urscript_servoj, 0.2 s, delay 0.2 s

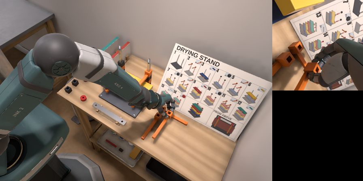R joints -59 44 105 -13 -40, 383 527 75, 45 0 -89, -1 100 0, 20, tips 15 31 124, 23 66 125, 6 66 125. Torso joints 608. Base. Camera 541 39 874, -35 51 -79, 82 57 1
servoj([-1.0380, 0.7663, 1.8266, -0.2297, -0.7019])
rq_move(203)
set_thumb([0.015, 0.031, 0.124])
set_index([0.023, 0.066, 0.125])
set_middle([0.006, 0.066, 0.125])
set_torso([0.608])
set_base([0.000, 0.000, 0.0000])

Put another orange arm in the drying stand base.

servoj([-1.0362, 0.6554, 1.6876, 0.0206, -0.7029])
rq_move(242)
set_thumb([0.017, 0.049, 0.118])
set_index([0.022, 0.056, 0.123])
set_middle([0.006, 0.056, 0.121])
set_base([0.000, 0.000, 0.0002])
